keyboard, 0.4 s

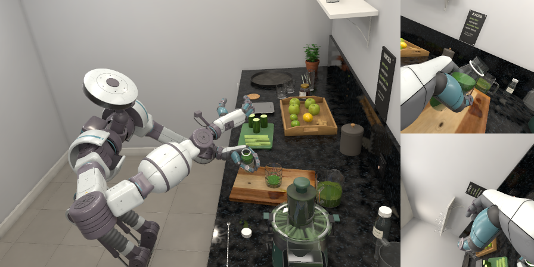R 76 586 1319, 16 -18 97, 99 0 -16, 64, tips 22 16 153, 30 100 155, 6 100 155. L 147 960 1386, 57 48 -67, -82 27 -50, 7, tips 22 -41 152, 30 -74 153, 6 -63 153. Camera 1091, -5 48 88, 99 11 0

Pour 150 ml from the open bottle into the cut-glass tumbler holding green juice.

R> d23 f76 s9 k16 e5 j1 x1 L> d58 f11 w61 i13 l3 x7
